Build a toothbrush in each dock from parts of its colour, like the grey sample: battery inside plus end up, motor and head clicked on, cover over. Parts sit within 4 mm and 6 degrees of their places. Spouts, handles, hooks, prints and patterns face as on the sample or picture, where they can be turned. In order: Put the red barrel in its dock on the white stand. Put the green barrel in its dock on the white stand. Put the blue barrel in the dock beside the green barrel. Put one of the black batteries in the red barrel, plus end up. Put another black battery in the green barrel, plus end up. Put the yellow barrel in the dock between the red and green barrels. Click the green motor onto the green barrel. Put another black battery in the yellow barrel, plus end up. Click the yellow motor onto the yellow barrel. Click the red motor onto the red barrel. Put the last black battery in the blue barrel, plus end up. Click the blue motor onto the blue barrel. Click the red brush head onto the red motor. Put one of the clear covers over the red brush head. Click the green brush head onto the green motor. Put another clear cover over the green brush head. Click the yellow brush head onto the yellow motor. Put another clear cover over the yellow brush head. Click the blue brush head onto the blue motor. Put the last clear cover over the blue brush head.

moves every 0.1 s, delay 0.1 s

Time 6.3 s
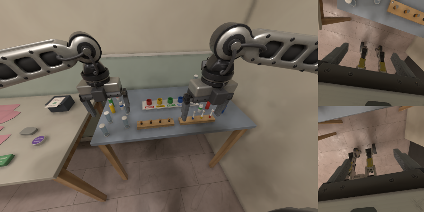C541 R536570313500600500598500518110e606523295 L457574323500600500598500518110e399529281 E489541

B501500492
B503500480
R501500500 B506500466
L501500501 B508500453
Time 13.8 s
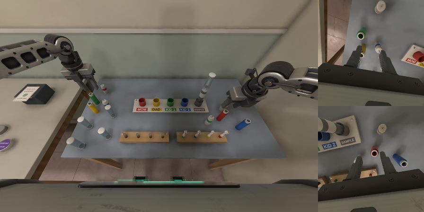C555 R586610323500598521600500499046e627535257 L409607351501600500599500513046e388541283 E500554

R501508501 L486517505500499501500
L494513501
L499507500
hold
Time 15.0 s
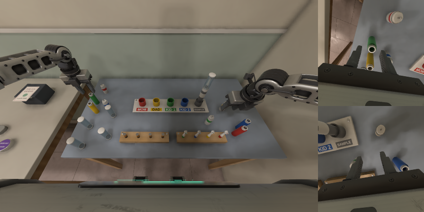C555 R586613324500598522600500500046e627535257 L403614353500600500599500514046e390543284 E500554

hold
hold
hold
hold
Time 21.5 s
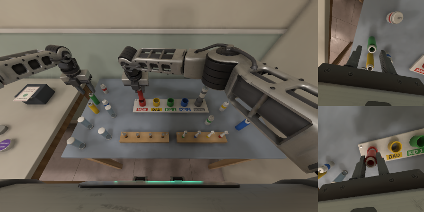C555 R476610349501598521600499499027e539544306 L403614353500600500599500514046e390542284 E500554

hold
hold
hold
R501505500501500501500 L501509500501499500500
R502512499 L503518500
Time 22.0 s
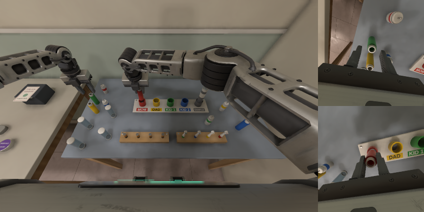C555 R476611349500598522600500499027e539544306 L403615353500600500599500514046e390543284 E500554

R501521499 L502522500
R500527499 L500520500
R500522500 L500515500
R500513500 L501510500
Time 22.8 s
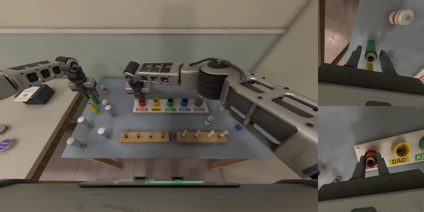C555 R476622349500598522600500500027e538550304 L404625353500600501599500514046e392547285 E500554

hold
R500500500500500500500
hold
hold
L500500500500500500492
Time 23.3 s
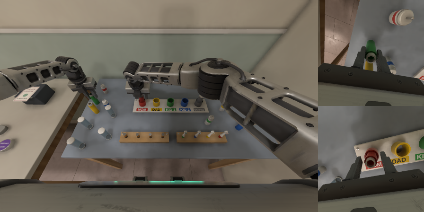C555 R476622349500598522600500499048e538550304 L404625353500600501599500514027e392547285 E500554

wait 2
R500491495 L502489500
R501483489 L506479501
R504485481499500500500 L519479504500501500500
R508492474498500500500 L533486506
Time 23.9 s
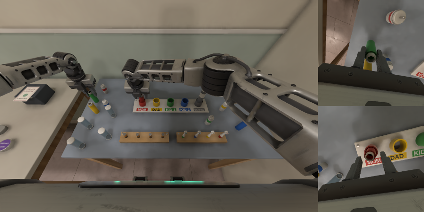C555 R477617344500598522600500499048e542547306 L408619354500600501599500514027e392545286 E500554

R523496472498500500500 L539491507500501500500
R538497475498500500500 L540493506500502500500
R546497481497500500500 L540494506
R549497486497500499500 L540495506500501499500
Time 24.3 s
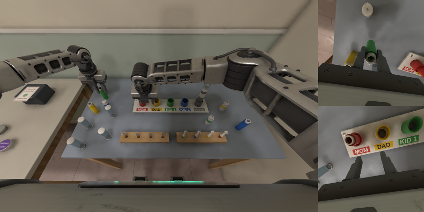C555 R491615333499598519600501499048e560545307 L425615356500600501599500512027e397544292 E500554

R551498489497500499500 L540495505500502499500
R551498490497500500500 L540495504
R551498490497500500500 L540495504500501500500
R551498491 L540495504500502500500
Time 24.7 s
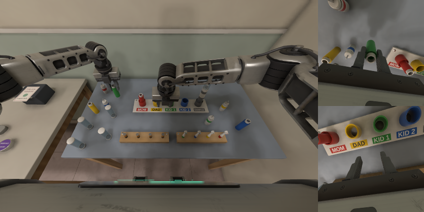C555 R513614328500599515600501499048e582543303 L443613358500600500600500510027e406544298 E500554

R551498491497500499500 L540495504
R551498490497500500500 L540495504500501500500
R550498490497500500500 L540495504500502500500
R550498491 L540495504
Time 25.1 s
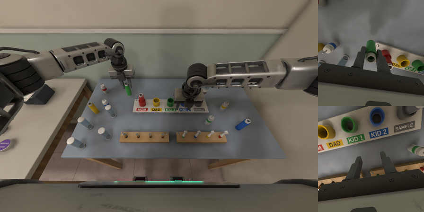C555 R536613324499599512600501499048e602540292 L461611360500600500600500507027e417544303 E500554

R550498491498500499500 L539495502501501500500
R550498490497500500500 L540496500501501500500
R550498490497500500500 L540496498500502500500
R550498490498500499500 L540496495
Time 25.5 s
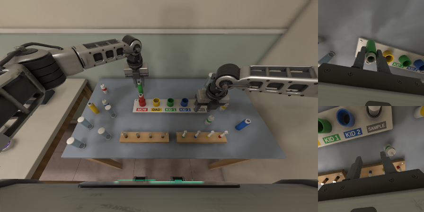C555 R559612319500600508600501499048e617537277 L479609360500600501600500505027e430544307 E500554

R550497490498500499500 L539497492500501500500
R550497491497500500500 L538497490500502500500
R550498491 L538497489
R550498491498500500500 L539497489500501499500
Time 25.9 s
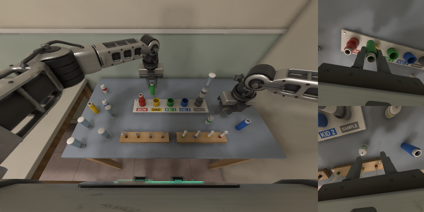C555 R581611315500600505600501499048e626535259 L496608355500600500600500503027e442544309 E500554

R551498490497500499500 L539497488501502499500
R549499490497500499500 L538498488
R542502492 L535500489500501500500
R534504494499500500500 L531503491
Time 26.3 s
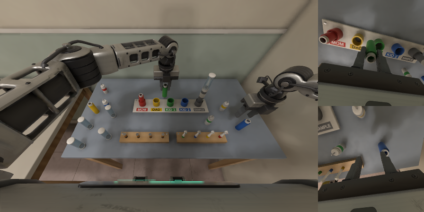C555 R602611310500600502600500499048e629534247 L513607350500600501600500501027e454544308 E500554

R520507496 L519507494500501500500
R508510498499500500500 L508510498
R502507500 L501507500
hold
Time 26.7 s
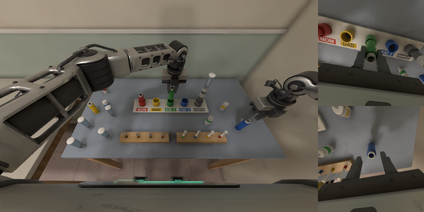C555 R608614309499600500600501499048e630534245 L519610348500600501600500500027e460545307 E500554

hold
L500500500
R499501500 L500501500
R500509498 L500506499
R500518496 L500512498500501500500
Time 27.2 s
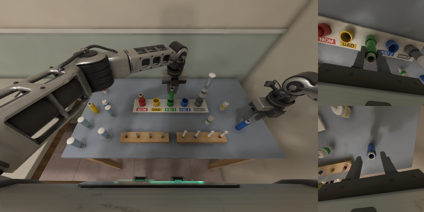C555 R608616309500600500600500499048e630534245 L518611348500600501600500500027e460546307 E500554

R500521498 L501521499
R500520500 L501527500
R501515500 L500523500
R500510500 L499513499
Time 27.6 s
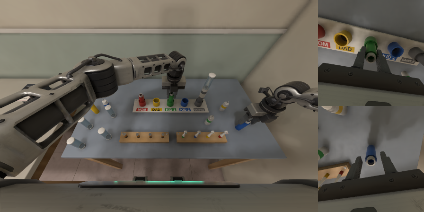C555 R608624308500600500600500500048e629536248 L519621348500600501600500499027e462551305 E500554

R500504500 L500505500
hold
hold
R500500500500500500474 L500501500500500500521
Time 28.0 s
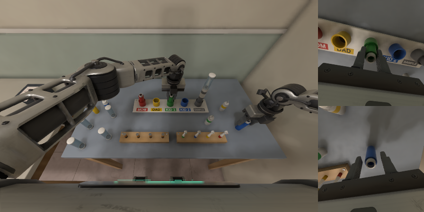C555 R608625308500600500600500500048e629536248 L519622348500600501600500499027e463551305 E500554

hold
hold
hold
R500500500500501500492
hold
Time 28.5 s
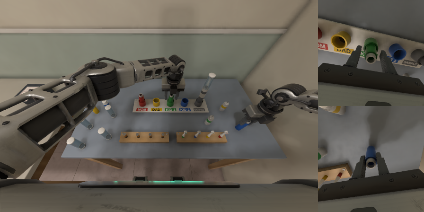C555 R608625308500600500600500499027e629536248 L519623348500600501600500499048e463551305 E500554

hold
R499489500 L499491495
R494477502 L498483488
R479472509 L492485477
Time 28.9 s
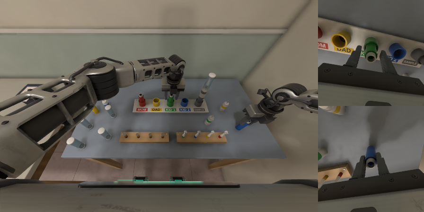C555 R607622308500600500600500499027e629535247 L518620346500600501600500499048e459550306 E500554

R464473516e496496522 L484493467500500500484
R456475520 L475498466
R455477520 L469499469
R455479519 L466500471
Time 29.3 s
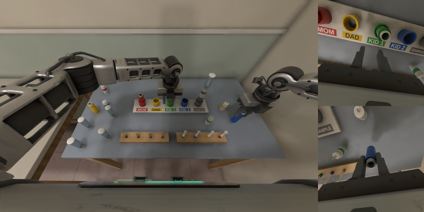C555 R592611316500600500600500499027e626534258 L510617333500600502600500499032e441549308 E500554

R455479520500499500500 L464500472
R454480520e481494539 L464500473
R453481519500500500500e478492539 L464500474
R453483520e474494538 L464501474
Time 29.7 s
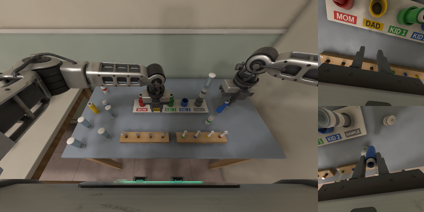C555 R571601325500600500600500499027e618532275 L494617321501600502600499499032e422548304 E500554

R453487521e471496537 L464501473499500501500
R453491523 L464501473
R454497526 L464501473
R460507529 L465501473499500500500
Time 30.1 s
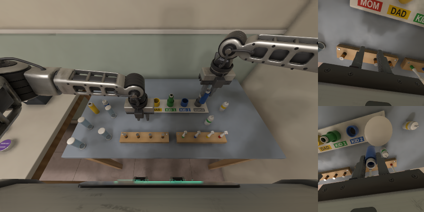C555 R550597335500600500600500499027e603532292 L478617309500600501600500499032e406547297 E500554

R468517530 L466502474
R483525525 L469504477
R498527518 L474505480
R504523510 L484508487
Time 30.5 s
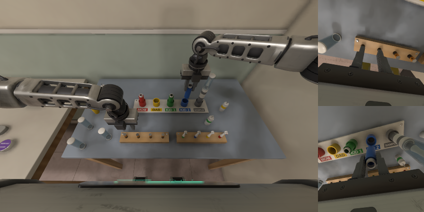C555 R539605346500600500600500499027e592537299 L464619298500600501600500499032e393546287 E500554

R503517504 L493510495
R501509502 L498507499
hold
hold
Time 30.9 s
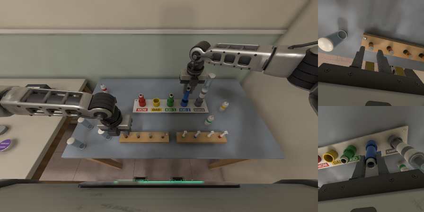C555 R540611348500600500600500499027e591539300 L460622296500600500600500499032e392547285 E500554

hold
R501505499 L500507501
R501512498 L500514501
R501522498 L500514500
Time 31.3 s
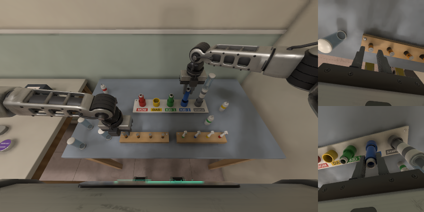C555 R540613348500600500600500499027e591540300 L460625296500600500600500499032e392549285 E500554

R500527499501500500500 L500510500500500500478
R500522500
R500513500500500500521
R500506500 L500500500500500500496
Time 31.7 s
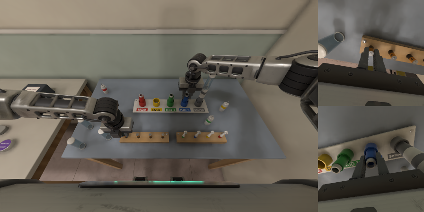C555 R540622348500600501600500499038e589545300 L460627296500600500600500499013e393550285 E500554

hold
L500500500500500500496
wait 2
R500491496 L500485500
R499483489e509487498 L501470502e497483503
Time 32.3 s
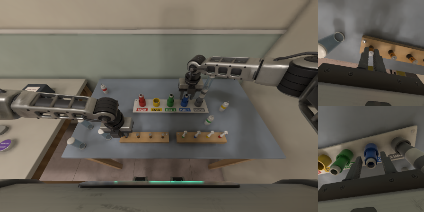C555 R540623347500600501600500499048e590544299 L460627296500600500600500499013e392549285 E500554

R494485478 L505469516
R488493468500500500484 L509476531
R480498467 L512480539
R475499470 L512482540
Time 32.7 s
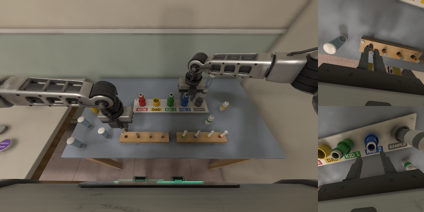C555 R536617336500600501600500499032e593540298 L463614305500600500600500499013e396542290 E500554

R472500471499500500500 L512483540
R471501472 L511484541
R470501473 L512484541
R469500473 L512484541
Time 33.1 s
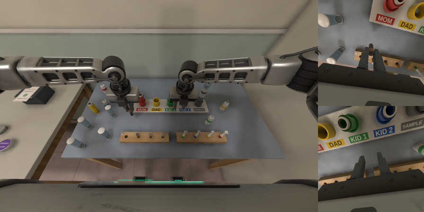C555 R523617324500600501600500499032e587542301 L469606323500600500600500499013e404539297 E500554

R470500474 L512485540
R470500474 L511486540
R470500473 L510489537
R470500474 L509494531
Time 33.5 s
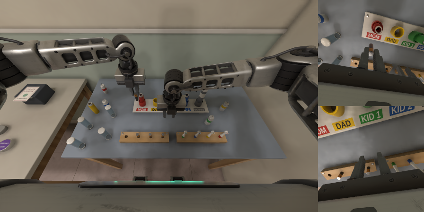C555 R509617312500600500600500499032e578544304 L474600341500600500600500499013e415537303 E500554

R470501474 L506501519
R470502474 L502507508
R472503475 L500507502
R476505479
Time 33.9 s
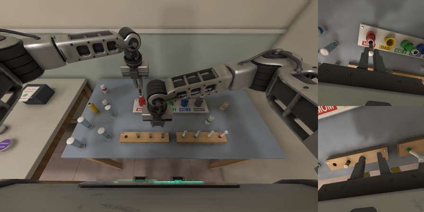C555 R496617301500600500600500499032e565547307 L476600348500600500600500499013e419537305 E500554

R485509487
R494510495 L500500500
R499507499
hold
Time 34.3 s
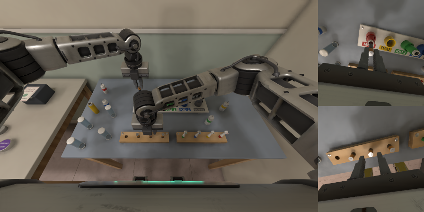C555 R490621296500600500600500499032e560550306 L476601348500600500600500499013e419538305 E500554

hold
hold
R500507499 L500505500
R500514499 L499511501501500501500
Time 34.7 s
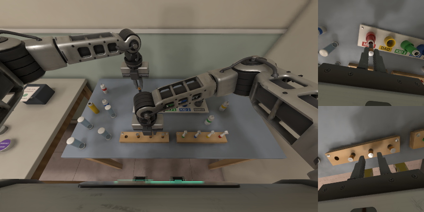C555 R491622296500600500600500499032e560550306 L476602348500600500600500499013e419538305 E500554

R499514499 L499512501
R500509500500500500478 L500511500
R500504500 L500517500
L500524500
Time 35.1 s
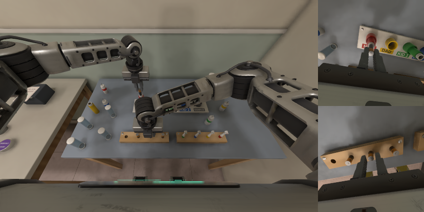C555 R490627296500600500600500499013e559553306 L476608349499600501600501499013e420541305 E500554

L500520500
L501512500
R500501500500500500496
L500501500
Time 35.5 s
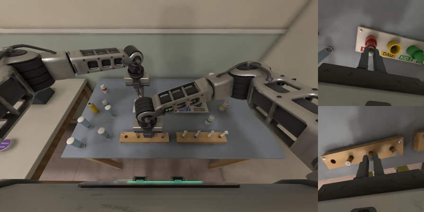C555 R490627296500600500600500499013e559553306 L476614349499600501600501499013e421544305 E500554

hold
hold
L500500500500500500521
hold
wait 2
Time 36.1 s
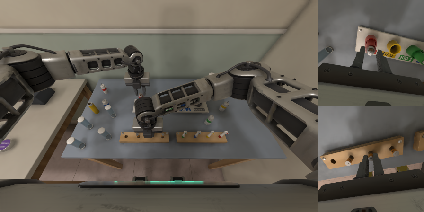C555 R490627295500600500600500499013e559553306 L476614349499600501600501499034e421544305 E500554

R500498500 L500499501
R500485500 L500497501
R501472502 L499493500
R508472514 L495487498
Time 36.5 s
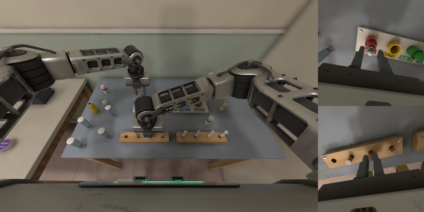C555 R490622296500600500600500499013e560549306 L476613349499600501600501499034e420543305 E500554

R514478526 L489483497
R517482532 L472486495
R517484534 L456492492499500500512
R517485535 L449498490
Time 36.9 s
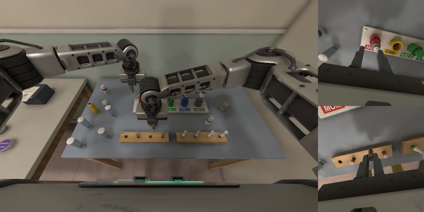C555 R497612307500600500600500499013e568543307 L467607347499600501600501499034e409540300 E500554

R518487534 L448502489
R518487534 L448503489e465494475
R518487534e510488499 L448503490
R518486534e508488499 L449503490
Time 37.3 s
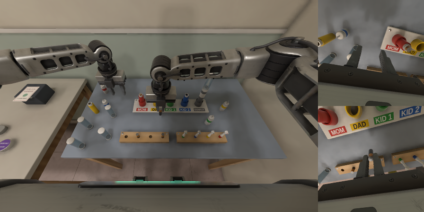C555 R505606322500600500600500499013e575537306 L444607342499600501600501499046e394537289 E500554

R518486534 L449504490
R518488535 L448505490
R518488535 L450505490
R516490532 L457506492500499499500
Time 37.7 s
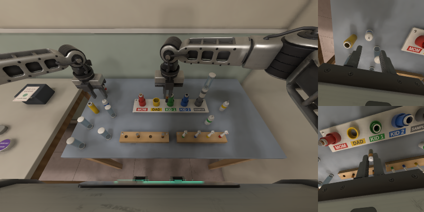C555 R513600338500600500600500499013e577535306 L421609338499600500600501499046e383537277 E500554

R514494528 L467507494
R509502518 L480509496499500500500
R504507507 L492510499
R502506502 L498507500
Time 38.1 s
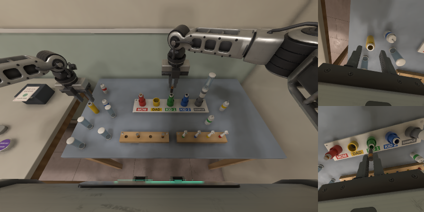C555 R518599348500600500600500499013e576535306 L408613336500600500600500499046e381538272 E500554

L500503499
R500501500
hold
hold
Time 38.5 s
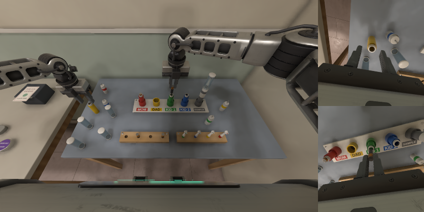C555 R519600348500600500600500499013e576535306 L408614336500600500600500499046e381538272 E500554

hold
R500505499 L501509501
R500510498501500499500 L502518501
R500511499 L502522501
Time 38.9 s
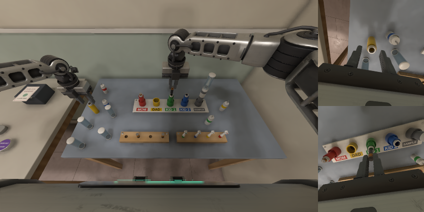C555 R519603348501600501600499499013e576536306 L409618336500600500600500499046e381539273 E500554

R499511500 L501520500
R500518500 L500515500
R500524500 L500510500501500500475
R500520500
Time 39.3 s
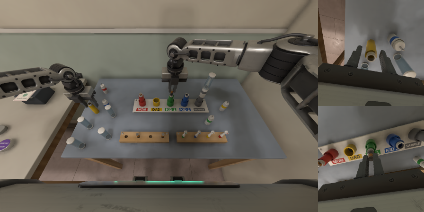C555 R519610347501600501600499499013e575540306 L409625336500600500600500499044e382542275 E500554

R500511500 L500501500
R500505500
hold
L500500500500500500492
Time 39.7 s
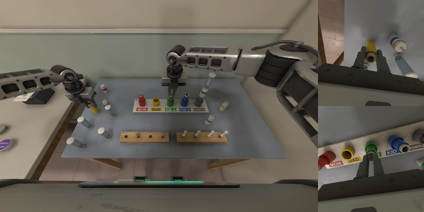C555 R519614348501600501600499499013e575542306 L409625336500600500600500499026e382542275 E500554

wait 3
R500499500500500500521 L501487500
L504474499
R500497500 L514464497
R501494500 L524459496
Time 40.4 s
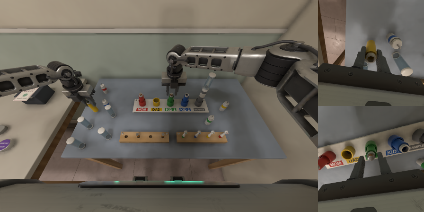C555 R519613348501600501600499499034e575542306 L410618336500600501600500499026e381539273 E500554

R504487497 L532459499
R509482493 L537464503
R519486485 L542472505e514490522
R529493477499500500512 L547481505e518492525
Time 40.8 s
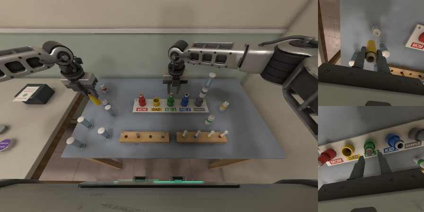C555 R522607345501600501600499499034e581538304 L425601336500600501600500500026e385534279 E500554

R535499474 L550492503e521496527
R535502474 L552501500e524501527
R535503474 L552505499
R536503476 L552506499
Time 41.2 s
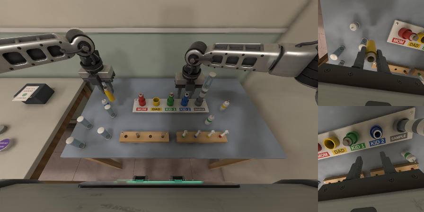C555 R536606334501600501600499499046e598536295 L448597336500600500600500499026e395533291 E500554

R537505478 L552508499
R538505480499500501500 L552508501
R539505481e529497470 L551508504
R539506482e526495470 L550508509
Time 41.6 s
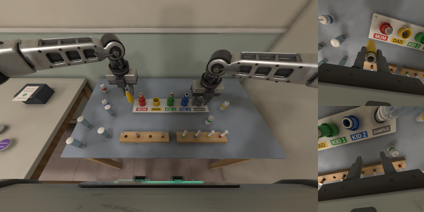C555 R553608324500600500600500499046e613536282 L471601336500600500600500500026e411536302 E500554

R535507484 L547509517
R529508488 L544510523
R518510492 L536509523
R507511497 L527510519
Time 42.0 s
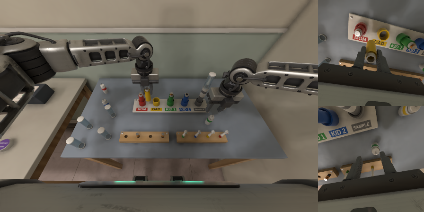C555 R567611317500600500600500499046e620536272 L491605344500600500600500500026e432540308 E500554

R502507499 L515511513
R500502500 L506511506
L501507502
hold
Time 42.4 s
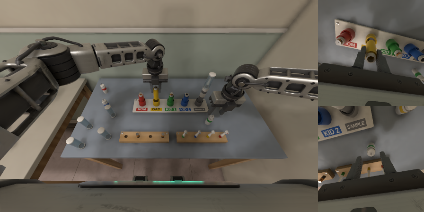C555 R568614317500600500600500499046e620537272 L497609349500600500600500500026e438542309 E500554

hold
R500500500
R500502500
R500515499 L500505499
R500528498 L500512499
